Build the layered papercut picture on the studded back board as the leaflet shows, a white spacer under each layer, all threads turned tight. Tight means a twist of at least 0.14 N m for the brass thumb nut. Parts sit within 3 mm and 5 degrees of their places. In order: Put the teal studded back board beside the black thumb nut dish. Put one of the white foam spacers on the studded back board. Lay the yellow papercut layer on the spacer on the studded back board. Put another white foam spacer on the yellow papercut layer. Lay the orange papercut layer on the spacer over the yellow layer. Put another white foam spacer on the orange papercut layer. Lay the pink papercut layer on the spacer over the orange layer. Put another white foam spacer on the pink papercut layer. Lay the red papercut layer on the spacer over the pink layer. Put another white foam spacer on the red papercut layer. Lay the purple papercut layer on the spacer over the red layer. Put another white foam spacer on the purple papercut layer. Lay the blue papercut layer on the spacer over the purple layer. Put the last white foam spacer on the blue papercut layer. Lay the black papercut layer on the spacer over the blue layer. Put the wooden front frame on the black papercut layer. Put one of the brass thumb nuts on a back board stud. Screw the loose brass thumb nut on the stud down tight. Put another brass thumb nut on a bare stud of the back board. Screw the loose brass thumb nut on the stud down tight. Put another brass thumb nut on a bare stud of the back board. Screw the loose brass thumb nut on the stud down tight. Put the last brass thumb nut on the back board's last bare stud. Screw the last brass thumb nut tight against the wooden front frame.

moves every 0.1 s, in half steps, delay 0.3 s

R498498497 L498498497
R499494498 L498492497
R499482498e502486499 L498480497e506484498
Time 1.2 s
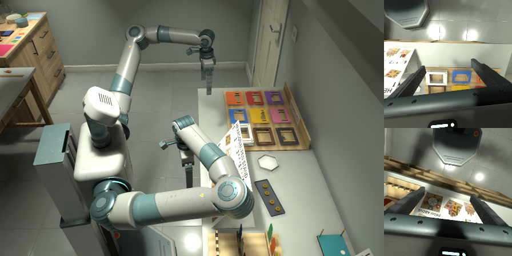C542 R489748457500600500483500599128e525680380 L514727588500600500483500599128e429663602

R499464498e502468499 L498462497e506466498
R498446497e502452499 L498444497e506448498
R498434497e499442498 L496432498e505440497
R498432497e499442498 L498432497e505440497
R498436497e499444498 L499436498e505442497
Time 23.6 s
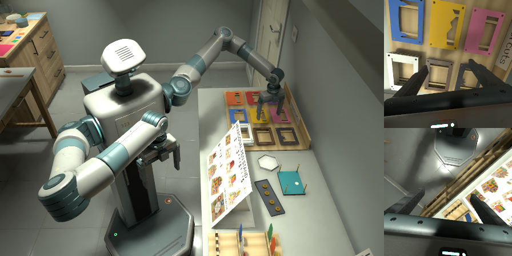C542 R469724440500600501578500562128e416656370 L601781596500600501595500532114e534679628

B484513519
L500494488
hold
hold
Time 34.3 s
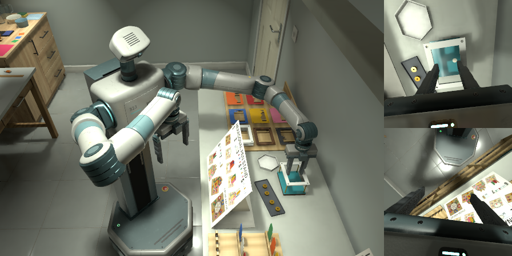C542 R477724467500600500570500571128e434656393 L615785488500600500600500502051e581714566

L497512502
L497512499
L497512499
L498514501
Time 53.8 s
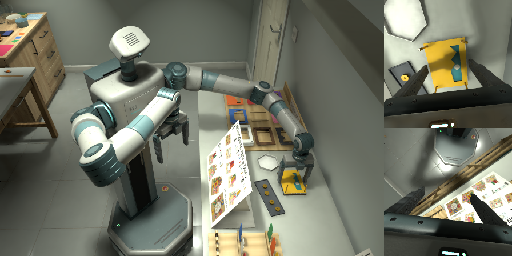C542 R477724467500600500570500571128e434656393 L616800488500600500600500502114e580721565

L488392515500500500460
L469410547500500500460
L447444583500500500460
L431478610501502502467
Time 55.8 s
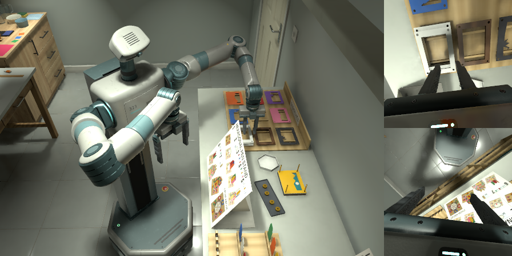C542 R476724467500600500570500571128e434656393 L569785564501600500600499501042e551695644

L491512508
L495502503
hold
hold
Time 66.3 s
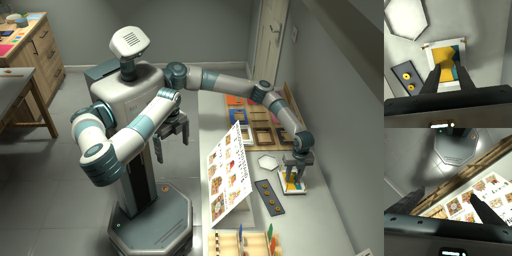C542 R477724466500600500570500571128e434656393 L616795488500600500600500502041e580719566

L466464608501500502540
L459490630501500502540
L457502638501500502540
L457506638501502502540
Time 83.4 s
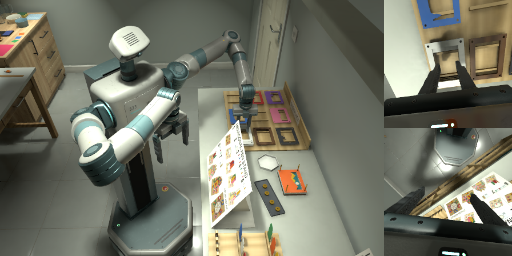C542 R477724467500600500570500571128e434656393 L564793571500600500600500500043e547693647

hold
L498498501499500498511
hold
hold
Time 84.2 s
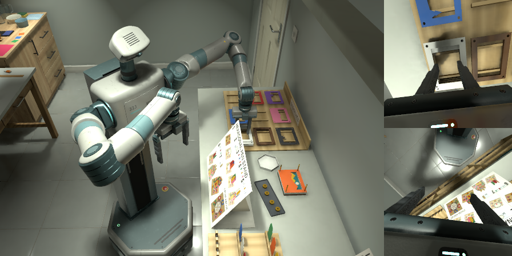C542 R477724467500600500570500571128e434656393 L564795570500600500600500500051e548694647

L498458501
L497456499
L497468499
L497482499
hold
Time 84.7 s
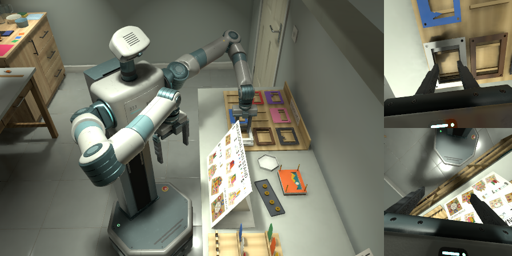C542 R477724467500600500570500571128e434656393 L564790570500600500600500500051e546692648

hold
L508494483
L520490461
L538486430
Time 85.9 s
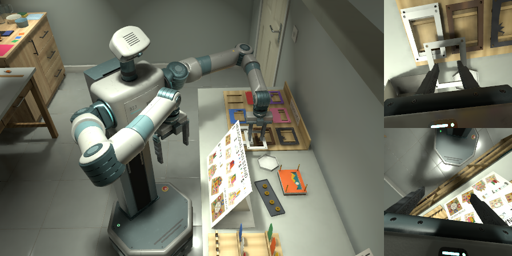C542 R477724467500600500570500571128e434656393 L581785542500600500600500500051e566705624

L567492380
L567492380e541518370
L569492378
L567492380501500497500
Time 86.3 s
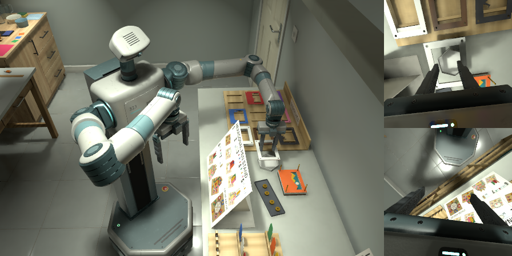C542 R477724466500600500570500571128e434656393 L591784524499600500600501501051e573709610

L567494380
L566496382
L563502389
L554506407
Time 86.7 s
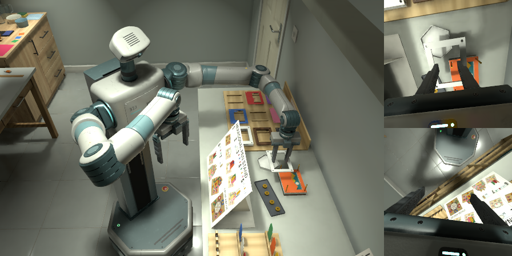C542 R477724466500600500570500571128e434656393 L604783501499600500600501501051e580713583

L540508430
L522506461
hold
L502498496
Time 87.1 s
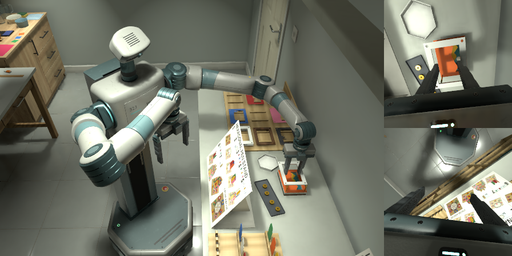C542 R477724466500600500570500571128e434656393 L614784485499600500600501501051e581714563

hold
hold
hold
L497498502500498500500
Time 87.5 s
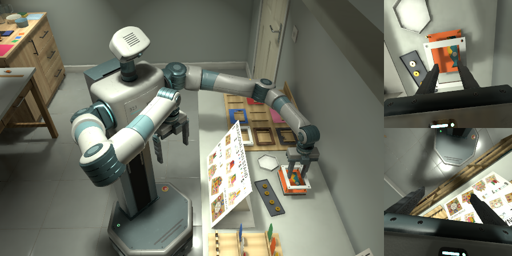C542 R477724467500600500570500571128e434656393 L616784482500600500600500501051e581714560

L496498508
L497498514
L497498517
L497498517e502496506
L495498515e502494506
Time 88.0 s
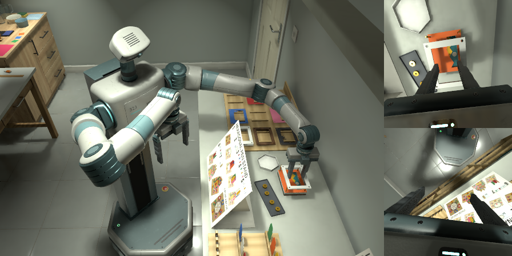C542 R477724466500600500570500571128e434656393 L616784483500600500600500502051e581714561

L497496514
L497498514
L497498514
hold
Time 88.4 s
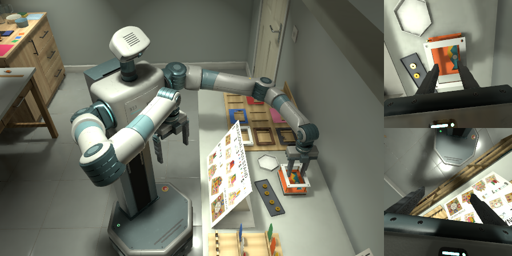C542 R477724467500600500570500571128e434656393 L615785485500600500600500502051e581714564

L497500507
L498500504
L498502504
L497504502
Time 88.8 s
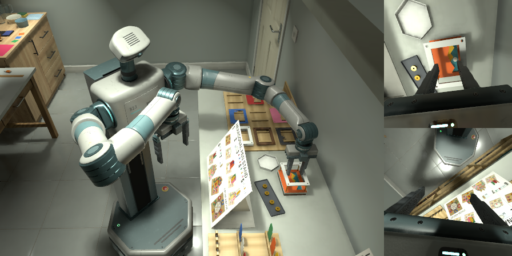C542 R477724467500600500570500571128e434656393 L615785488500600500600500502051e581714566

L497508502
L496510501
L497510499
L497510499
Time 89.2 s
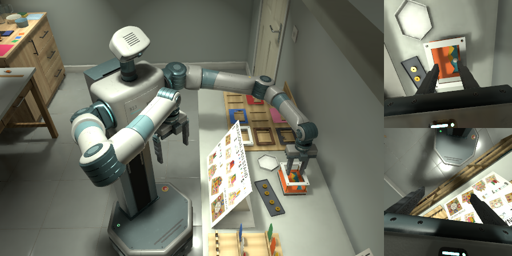C542 R477724467500600500570500571128e434656393 L615786488500600500600500502051e581714566

L497510499
L497512499
L497512499
L498512501
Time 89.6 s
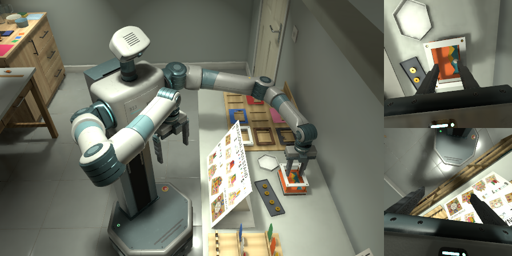C542 R477724467500600500570500571128e434656393 L615788488500600500600500502051e581715566

L497510502
L496510501
L496510501
L497512499
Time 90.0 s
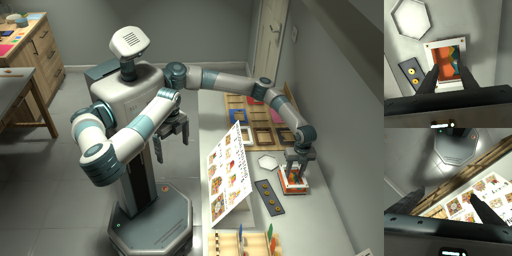C542 R477724467500600500570500571128e434656393 L616790488500600500600500502051e581716566

L497512499
L497512499
L497510499
L498510501
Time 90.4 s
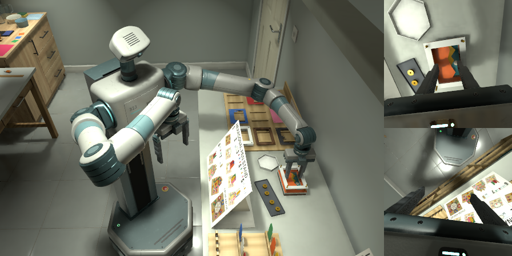C542 R477724467500600500570500571128e434656393 L615792488500600500600500502051e580717566

L498510501
L498512501
L496512501
L496512501
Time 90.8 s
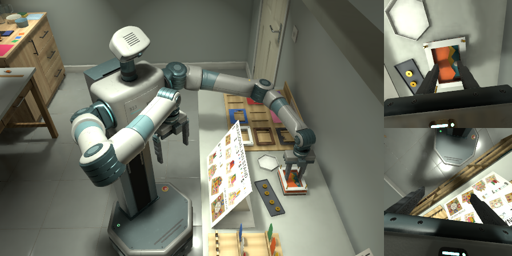C542 R477724467500600500570500571128e434656393 L616795488500600500600500502051e580719565

L497510499
hold
hold
hold
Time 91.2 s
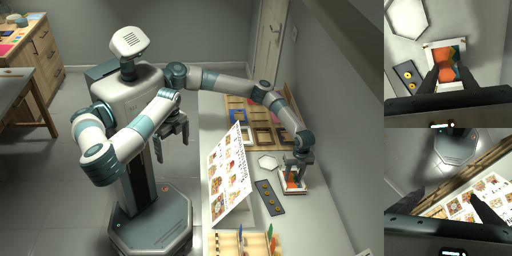C542 R477724467500600500570500571128e434656393 L615797488500600500600500502051e580720565

L497496502502500499490
L497496502502500499490
L498496501500500500497
hold
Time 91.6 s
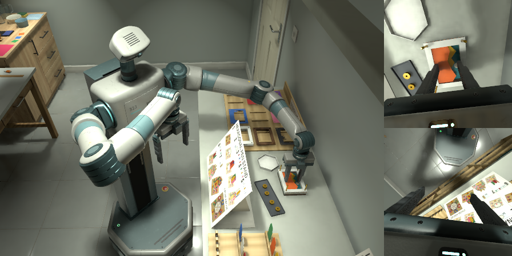C542 R477724467500600500570500571128e434656393 L615798488500600500600500502051e580720565

L497496499
L497480499
L496456501500500500540
L498422508500500500540
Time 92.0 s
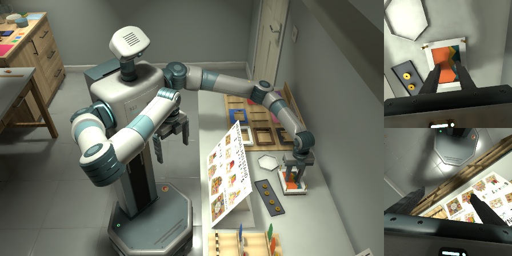C542 R477724467500600500570500571128e434656393 L616798488500600500600500502043e580720565

L498398523502500499540e509452521
L502410558
L507440598
L512474631500500500500
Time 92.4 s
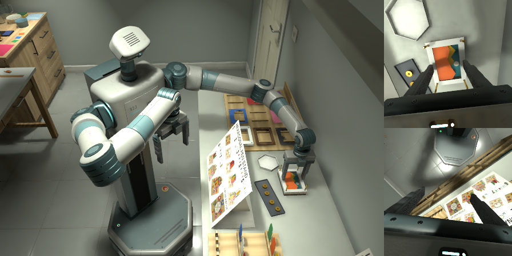C542 R477724466500600500570500571128e434656393 L616793488500600500600500502083e580718566

L513490644
L512496645
L509496645
L509496645501502502500
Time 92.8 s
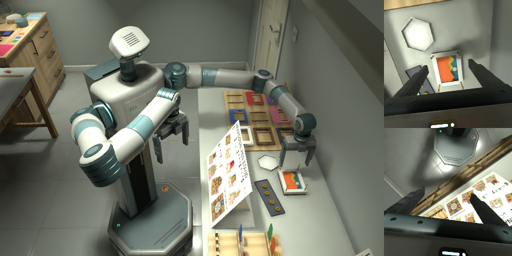C542 R476724466500600500570500571128e434656393 L617781501501600500600499502113e581711579

L512496645
L513494647
L513494647
L513494647
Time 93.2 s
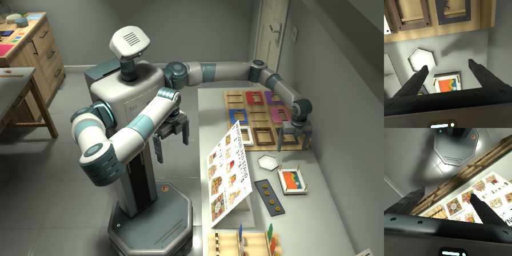C542 R477724467500600500570500571128e434656393 L620781529500600500600500502113e575709604

L512496645
L512496645500500500500
L512496645
L512494645
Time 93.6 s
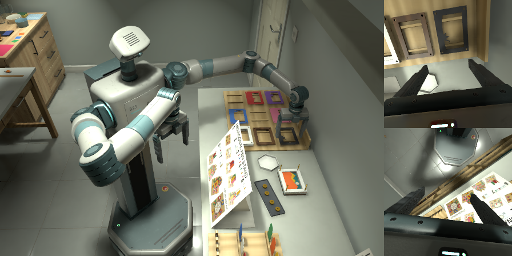C542 R477724467500600500570500571128e434656393 L622780553500600500600500501113e568705621

L512494645
L512494645
L512496645
L512500645
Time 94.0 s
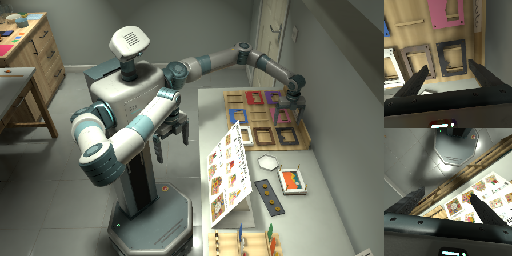C542 R477724467500600500570500571128e434656393 L624780574500600500600500501113e562701631

L512508643
L509538619
L505572585
L502588547502502499500
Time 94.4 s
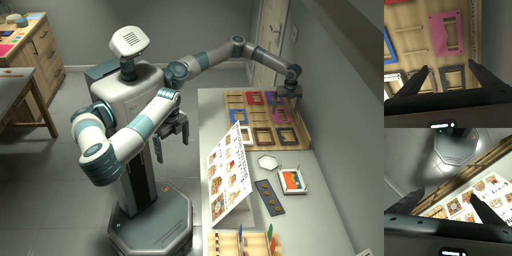C542 R477724467500600500570500571128e434656393 L627780601500600500600500501113e553695642

L502580521
L499552506
hold
hold
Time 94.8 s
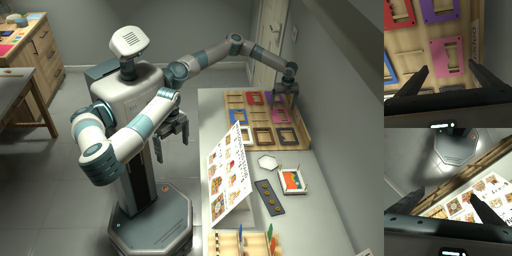C542 R477724467500600500570500571128e434656393 L628792615500600500600500501113e553696642

hold
hold
L497498499
L497502499
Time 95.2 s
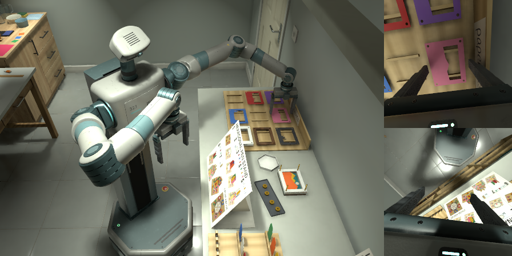C542 R477724467500600500570500571128e434656393 L628797616500600500600500500113e553697641

L496508498
L495516496
L495520496
L496518498
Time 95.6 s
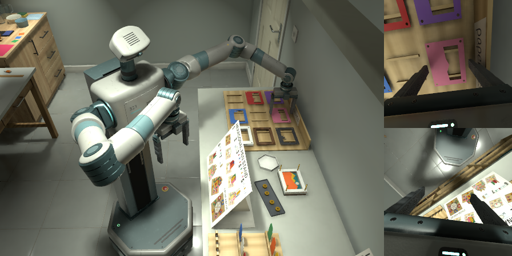C542 R477724467500600500570500571128e434656393 L628797616500600500600500500113e553697641

hold
hold
hold
L497498499500500500488
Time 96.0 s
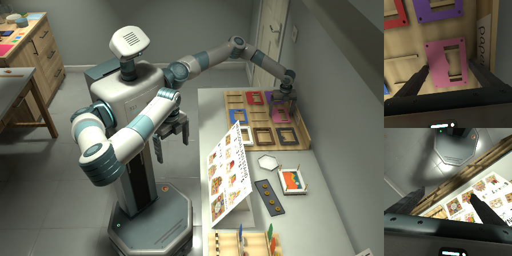C542 R477724467500600500570500571128e434656393 L628801615500600500600500500113e554698640

hold
hold
hold
L498492501
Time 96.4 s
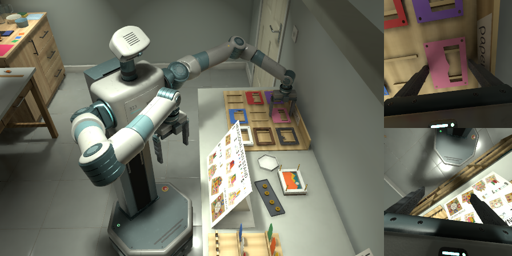C542 R477724467500600500570500571128e434656393 L628801615500600500600500500104e554698640

L498478501500500500496
L498462501
L496454501
L497458499
L497472499
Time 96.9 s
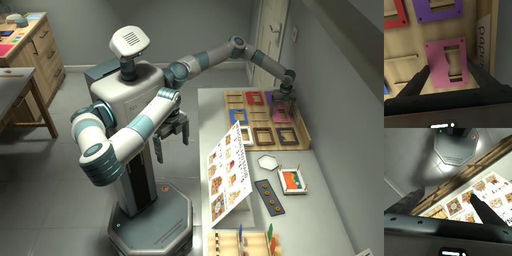C542 R477724467500600500570500571128e434656393 L628798615500600500600500500104e554698641

hold
hold
hold
hold
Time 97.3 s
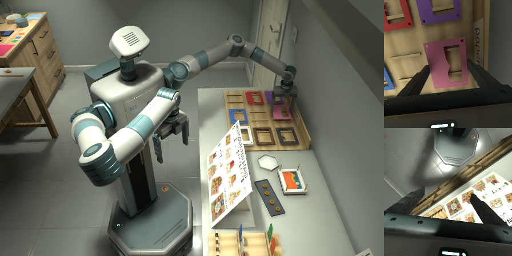C542 R476724467500600500570500571128e434656393 L628793615500600500600500500104e553696642

L496496501
hold
L497488499
L496468498
L496446486
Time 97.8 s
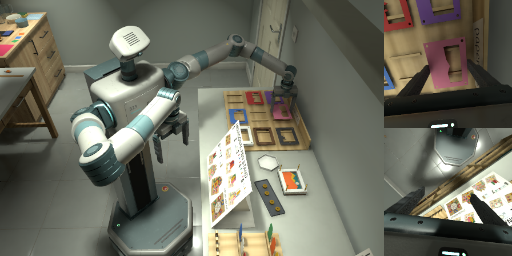C542 R477724467500600500570500571128e434656393 L628793615500600500600500500104e553696642

L493432459
L489436426
L489456392
L487478370
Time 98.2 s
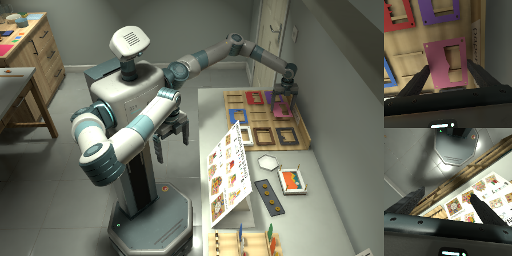C542 R477724467500600500570500571128e434656393 L628787613500600500600500500104e552695643

L485494357
L484498355
L482500356
L482498356497498499500
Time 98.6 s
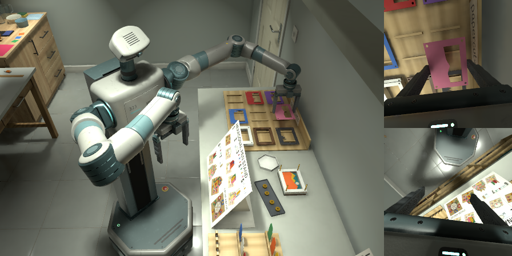C542 R476724466500600500571500571128e434656393 L626782597500600500600500500104e554696641

L484498355
L484498355
L484500355e552532411
L484500355e548532406
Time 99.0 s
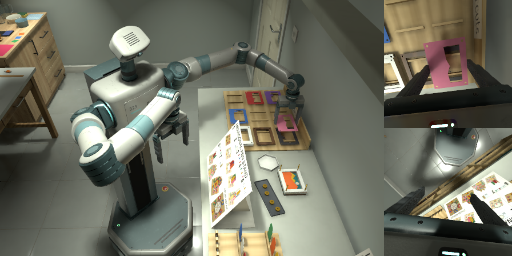C542 R477724467500600500570500571128e434656393 L624782570500600500600500501104e563703629

L484498355e547530400
L482498356
L482500356
L482500356
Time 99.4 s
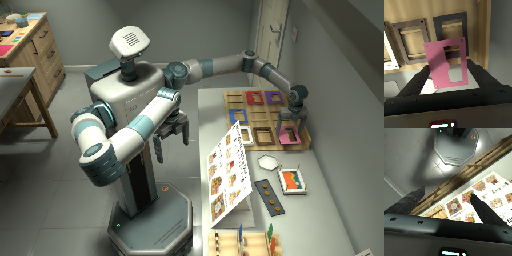C542 R477724466500600500570500571128e434656393 L622782549500600500600500501104e569708618

L484500355
L484498355
L484498355
L482500356
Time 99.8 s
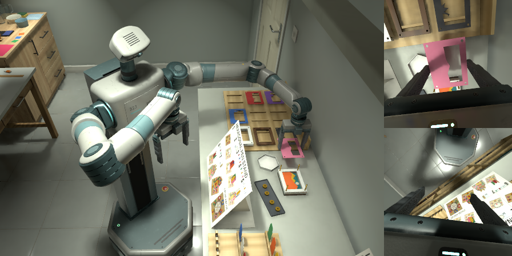C542 R477724467500600500570500571128e434656393 L620783525500600500600500501104e576713601

L483504358e511510364
L484506370
L486508395
L489506426499498498500
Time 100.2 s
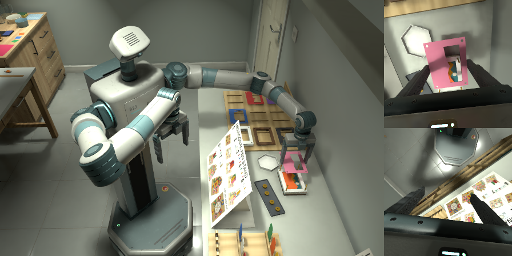C542 R477724466500600500570500571128e434656393 L617783498499600500600501501104e580717575

L494504461
L496500483
hold
hold
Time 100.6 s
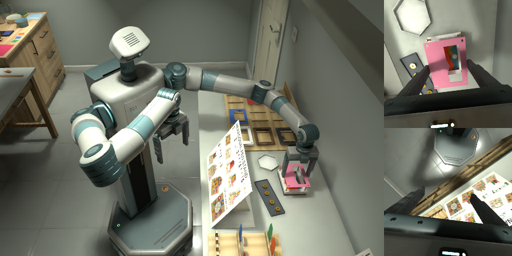C542 R477724466500600500570500571128e434656393 L616785483500600500600500502104e580718562

hold
hold
hold
L497498502
L497498507
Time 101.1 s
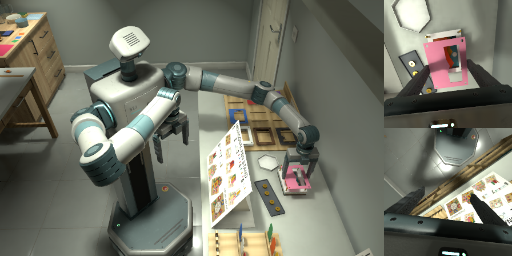C542 R477724467500600500570500571128e434656393 L616785482500600499600500502104e580718560

L496498512502500499500
L498498516
L497498517
L497498517
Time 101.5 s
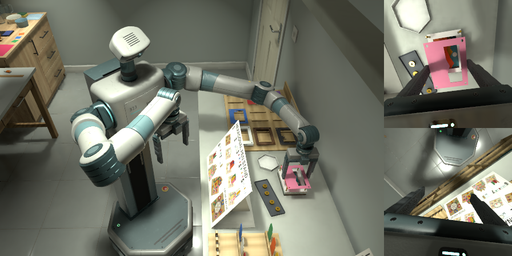C542 R477724467500600500570500571128e434656393 L616785483500600499600500502104e580718561

L495498515
L497498514
L496498512
L498500511
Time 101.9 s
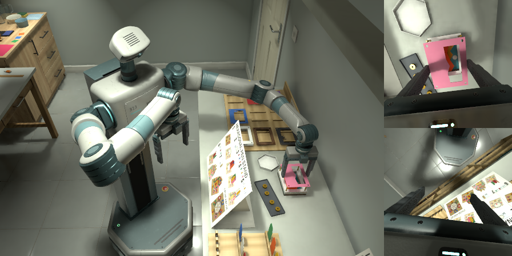C542 R477724467500600500570500571128e434656393 L616785486500600500600500502104e580718564

L497500509
L497500507
L498500504
L498504501
